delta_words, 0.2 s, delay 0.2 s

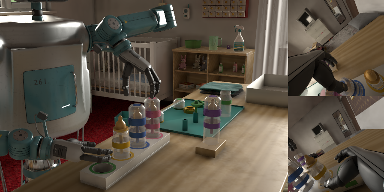R -135 410 946, 75 26 61, 63 0 -77, 72, tips 15 3 124, 22 90 125, 4 90 125. L -18 268 1054, 0 100 0, -94 0 33, 70, tips 14 -4 125, 21 -90 125, 4 -90 125. Base. Camera 1291, 0 25 97, 100 1 0

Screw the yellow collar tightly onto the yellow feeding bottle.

R right 40 down 4 away 34 tipaway 0t500500500i500499500m500500500 L right 66 down 8 away 77 ccw 6 open 1t500501500i500499500m500499500 B500500500
